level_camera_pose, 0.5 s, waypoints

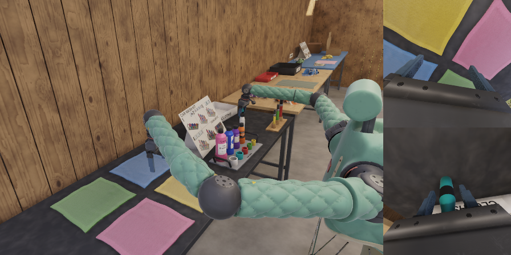R 365 721 1933, -17 98 12, -60 -1 -80, 58. L -180 590 1000, 0 100 0, -32 0 -95, 110. Base. Camera 774, -2 39 92, 100 5 0
R591680733483598512440499420058 L455648500500600500468500405110 B500500500

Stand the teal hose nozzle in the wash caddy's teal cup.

R591680733483598512440500420052
